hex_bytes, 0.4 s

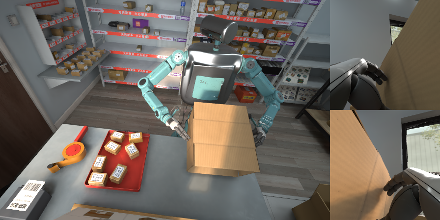R 160 628 518, 74 44 -51, -13 -65 -75, 66, tips 10 7 124, 18 89 125, 4 86 125. L 473 628 491, -82 44 -38, 1 66 75, 70, tips 14 -4 124, 21 -88 125, 4 -90 125. Base. Camera 797, 4 66 75, 100 -6 0

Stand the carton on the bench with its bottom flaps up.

8A58D6792A3483BAD85537FC7BC8008068297FB8008138008A172178E5D682E5253E380080080080D7EE7FF800800800800800800
